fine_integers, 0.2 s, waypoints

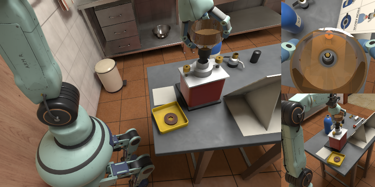R 487 -94 318, 45 -9 -89, -60 -77 -22, 91, tips 0 -54 146, 46 28 147, -45 26 147. Base. Camera 150 -438 583, 15 66 -73, 89 -41 -20
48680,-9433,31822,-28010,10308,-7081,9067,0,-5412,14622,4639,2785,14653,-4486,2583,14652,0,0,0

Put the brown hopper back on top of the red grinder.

48734,-9232,31323,-28002,10190,-7080,7609,0,-3401,14399,1838,1055,14068,-1686,1083,13952,-6,1,0
